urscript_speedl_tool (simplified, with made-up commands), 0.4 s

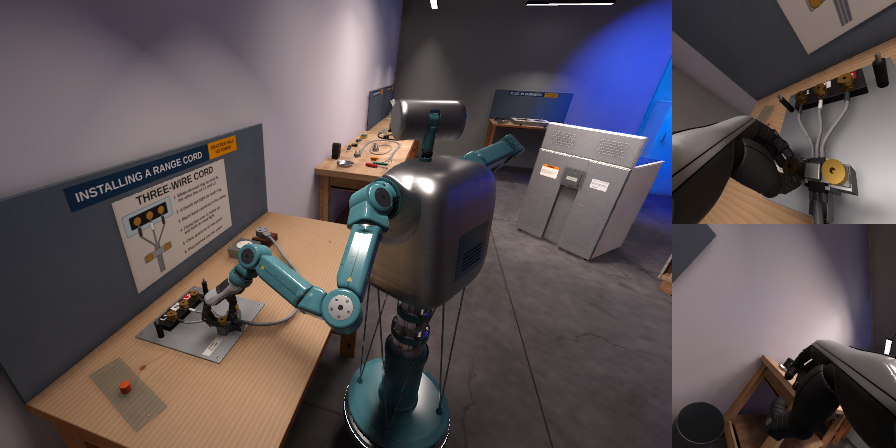R 439 591 1548, -45 76 47, -39 -64 66, 18, tips 17 23 106, 17 70 108, 6 44 75. L -300 661 697, 0 100 0, 91 0 41, 19, tips 15 -30 125, 24 -65 125, 6 -64 125. Base. Camera 723, 2 45 90, 100 -4 0

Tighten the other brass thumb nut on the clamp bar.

right: speedl(in_tool([0.000, 0.000, 0.000, 0.00, 0.00, 0.00]), a=5)
right: rq_move(206)
right: set_thumb([0.000, 0.000, 0.000])
right: set_index([0.000, 0.000, 0.000])
right: set_middle([0.000, 0.000, 0.000])
left: speedl(in_tool([0.000, 0.000, 0.000, 0.00, 0.00, 0.00]), a=5)
left: rq_move(255)
left: set_thumb([0.010, -0.069, -0.030])
left: set_index([-0.005, 0.029, -0.009])
left: set_middle([-0.002, 0.029, -0.014])
set_base([0.000, 0.000, 0.000])
